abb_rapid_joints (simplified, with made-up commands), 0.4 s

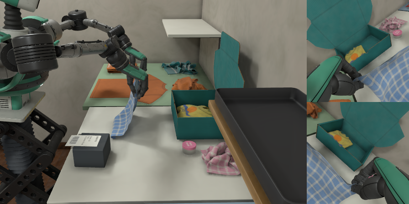R joints 118 45 -109 117 68 -61 72, 499 -70 1004, -1 7 -100, 99 17 0, 0, tips 15 38 125, 21 51 126, 5 50 126, -13 47 122, -28 48 109. L joints 117 65 -110 121 73 -52 55, 499 163 1002, -1 -17 -98, -98 18 -2, 0, tips 15 -42 125, 22 -51 126, 8 -49 125, -12 -47 122, -28 -49 109. Torso joints 255. Base. Camera 518 -1116 1418, 4 92 -40, 100 -4 0
T_ROB_R: MoveAbsJ [118.2,45.1,-109.3,117.4,68.1,-60.5,72.2], v10, fine, tool0;
T_ROB_R: g_MoveTo 0.0;
T_ROB_R: Set_thumb [15.4,37.6,125.3];
T_ROB_R: Set_index [21.2,51.2,125.9];
T_ROB_R: Set_middle [5.1,50.4,126.0];
T_ROB_R: Set_ring [-12.8,47.2,121.7];
T_ROB_R: Set_little [-27.9,48.5,109.4];
T_ROB_L: MoveAbsJ [117.2,65.5,-110.0,120.6,73.1,-52.2,55.2], v10, fine, tool0;
T_ROB_L: g_MoveTo 0.0;
T_ROB_L: Set_thumb [14.6,-41.9,124.9];
T_ROB_L: Set_index [21.7,-50.7,125.8];
T_ROB_L: Set_middle [7.6,-48.6,125.1];
T_ROB_L: Set_ring [-12.4,-47.2,121.8];
T_ROB_L: Set_little [-28.1,-48.6,108.7];
Set_torso [255.0];
Set_base [0.0,0.0,0.0];

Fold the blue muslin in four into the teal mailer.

T_ROB_R: MoveAbsJ [113.8,40.3,-111.1,107.0,66.7,-55.0,68.8], v150, fine, tool0;
T_ROB_R: Set_thumb [21.0,79.8,101.9];
T_ROB_R: Set_index [18.4,26.1,113.5];
T_ROB_R: Set_middle [4.7,38.4,119.2];
T_ROB_R: Set_ring [-12.7,47.4,121.7];
T_ROB_R: Set_little [-27.9,49.2,109.4];
T_ROB_L: MoveAbsJ [111.8,58.9,-110.5,110.1,72.1,-46.6,52.9], v150, fine, tool0;
T_ROB_L: g_MoveTo 0.1;
T_ROB_L: Set_thumb [20.6,-81.9,101.7];
T_ROB_L: Set_index [18.6,-26.5,113.7];
T_ROB_L: Set_middle [4.7,-38.1,119.0];
T_ROB_L: Set_ring [-12.4,-47.7,121.8];
T_ROB_L: Set_little [-28.0,-48.5,108.7];
Set_torso [256.0];
Set_base [-0.1,0.0,0.0];
